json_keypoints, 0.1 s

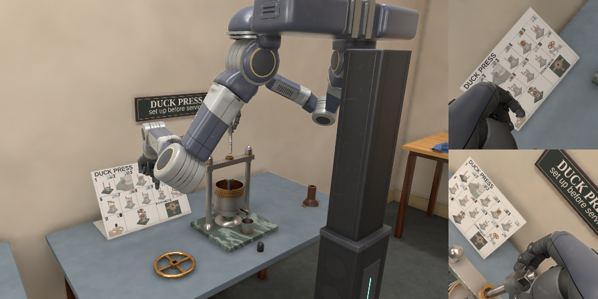R 508 -81 449, 0 0 -100, 95 30 0, 22, tips 15 28 124, 24 64 125, 6 65 125, -11 43 56, -22 42 51. L 500 262 288, 0 0 -100, -95 30 0, 31, tips 15 -15 124, 15 -78 125, 7 -44 74, -10 -40 66, -21 -40 59. Base. Camera -518 770 740, 75 -60 -28, -62 -78 2
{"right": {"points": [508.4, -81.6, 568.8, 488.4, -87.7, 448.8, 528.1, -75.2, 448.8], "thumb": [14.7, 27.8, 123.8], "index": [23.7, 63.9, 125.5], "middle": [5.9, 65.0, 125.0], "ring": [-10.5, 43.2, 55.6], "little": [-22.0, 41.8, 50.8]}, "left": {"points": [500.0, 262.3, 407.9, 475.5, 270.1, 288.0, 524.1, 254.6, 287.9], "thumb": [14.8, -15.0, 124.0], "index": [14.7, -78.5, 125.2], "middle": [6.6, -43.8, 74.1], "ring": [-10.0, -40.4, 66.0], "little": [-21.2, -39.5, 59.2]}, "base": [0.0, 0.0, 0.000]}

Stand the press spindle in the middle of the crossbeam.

{"right": {"points": [508.6, -81.7, 567.3, 495.9, -85.3, 447.2, 521.7, -77.3, 447.3], "thumb": [17.3, 53.8, 114.8], "index": [21.8, 50.3, 120.6], "middle": [6.0, 53.4, 120.0], "ring": [-10.8, 43.5, 55.3], "little": [-21.5, 41.7, 51.0]}, "left": {"points": [499.8, 262.6, 408.1, 475.1, 270.5, 288.1, 524.1, 254.8, 288.0], "thumb": [15.1, -14.6, 124.7], "middle": [6.6, -43.1, 73.5], "ring": [-10.0, -40.2, 65.4], "little": [-20.9, -39.6, 59.2]}, "base": [0.0, 0.1, 0.000]}
